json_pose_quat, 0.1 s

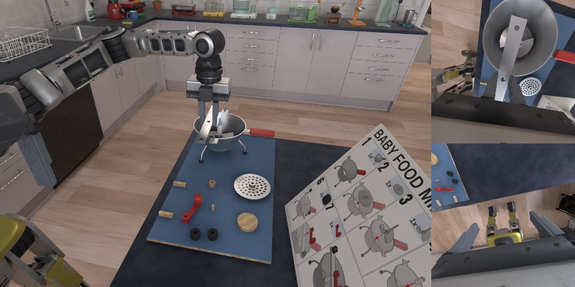R 331 -80 1222, 0 0 -100, 0 -100 0, 110. L 441 419 1070, 0 -1 -100, 100 0 0, 23. Base. Camera 574 -219 1438, -14 81 -57, 98 18 2
{"right": {"position": [0.331, -0.080, 1.222], "rotation": [0.001, -1.000, 0.000, 0.000], "gripper": 0.110}, "left": {"position": [0.441, 0.419, 1.070], "rotation": [0.002, 0.709, 0.706, -0.004], "gripper": 0.023}, "base": [0.000, 0.000, 0.000]}

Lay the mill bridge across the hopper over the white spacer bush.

{"right": {"position": [0.332, -0.080, 1.222]}, "left": {"position": [0.456, 0.465, 1.069], "rotation": [-0.001, 0.712, 0.703, 0.000], "gripper": 0.000}}
